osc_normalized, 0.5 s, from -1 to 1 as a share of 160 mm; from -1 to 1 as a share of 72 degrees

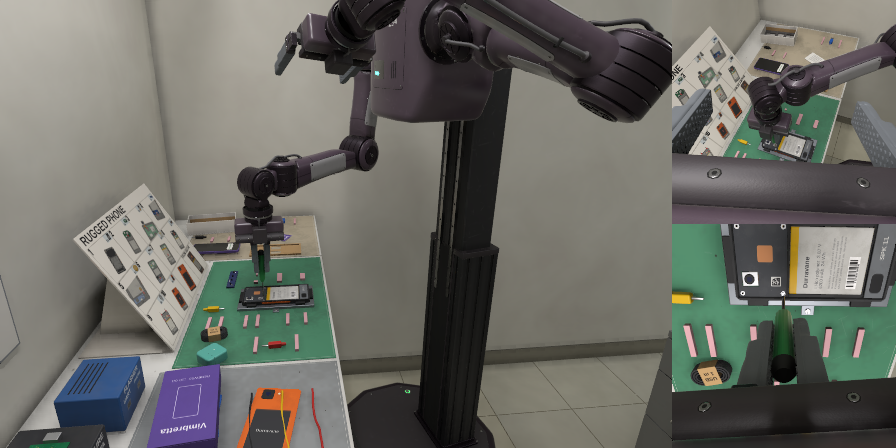R 437 -21 111, 0 0 -100, -99 12 0, 14. L 352 174 557, 15 -88 -45, -99 -11 -13, 110. Base. Camera 566 939 562, -30 -89 -34, -95 32 0

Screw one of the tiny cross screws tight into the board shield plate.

[-0.007, -0.009, 0.009, -0.004, 0.001, 0.773, 1.00, -0.002, -0.001, 0.001, 0.000, 0.000, 0.000, -1.00, 0.000, 0.000, 0.000]
